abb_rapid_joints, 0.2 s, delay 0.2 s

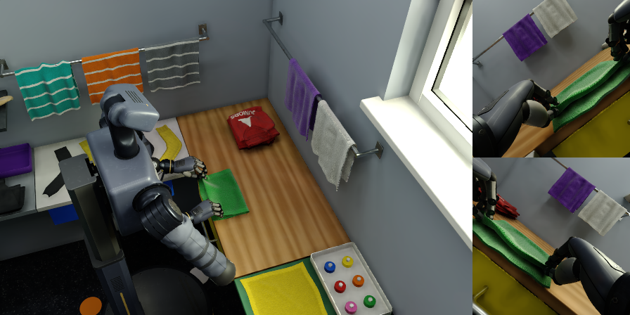R joints 29 20 -109 110 -56 -99 99, 343 14 835, 66 7 -75, 74 8 66, 1, tips 15 38 124, 19 54 126, 4 53 126, -13 54 123, -29 56 110. L joints 20 68 -92 118 -81 -56 129, 371 213 836, 63 -24 -74, -69 27 -67, 0, tips 18 -40 124, 27 -54 127, 5 -54 125, -13 -54 122, -29 -56 110. Torso joints 749. Base. Camera -98 -1083 2397, 30 62 -73, 90 -44 -1
T_ROB_R: MoveAbsJ [28.8,19.6,-108.9,110.2,-56.1,-98.7,99.0], vmax, fine, tool0;
T_ROB_R: g_MoveTo 0.6;
T_ROB_R: Set_thumb [14.9,38.0,124.2];
T_ROB_R: Set_index [19.5,53.7,126.2];
T_ROB_R: Set_middle [4.1,53.4,125.7];
T_ROB_R: Set_ring [-13.1,54.1,122.6];
T_ROB_R: Set_little [-28.7,55.7,110.4];
T_ROB_L: MoveAbsJ [19.8,68.4,-91.8,118.1,-80.6,-55.8,129.0], vmax, fine, tool0;
T_ROB_L: g_MoveTo 0.0;
T_ROB_L: Set_thumb [17.9,-39.6,123.5];
T_ROB_L: Set_index [27.0,-54.5,126.6];
T_ROB_L: Set_middle [4.6,-53.8,124.7];
T_ROB_L: Set_ring [-13.4,-53.9,122.2];
T_ROB_L: Set_little [-28.7,-56.0,110.3];
Set_torso [749.0];
Set_base [0.0,0.0,0.0];

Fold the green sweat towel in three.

T_ROB_R: MoveAbsJ [26.7,19.6,-108.4,112.6,-57.8,-99.9,96.2], vmax, fine, tool0;
T_ROB_R: g_MoveTo 38.3;
T_ROB_R: Set_thumb [14.9,20.2,124.4];
T_ROB_R: Set_index [21.2,72.9,125.0];
T_ROB_R: Set_middle [3.9,72.4,125.6];
T_ROB_R: Set_ring [-12.6,73.1,121.6];
T_ROB_R: Set_little [-27.7,74.6,109.0];
T_ROB_L: MoveAbsJ [18.9,70.6,-92.4,121.0,-80.2,-56.2,127.7], vmax, fine, tool0;
T_ROB_L: g_MoveTo 38.7;
T_ROB_L: Set_thumb [15.0,-20.4,124.0];
T_ROB_L: Set_index [21.0,-73.1,125.3];
T_ROB_L: Set_middle [4.1,-72.8,125.0];
T_ROB_L: Set_ring [-12.4,-73.2,121.5];
T_ROB_L: Set_little [-27.1,-75.0,108.9];
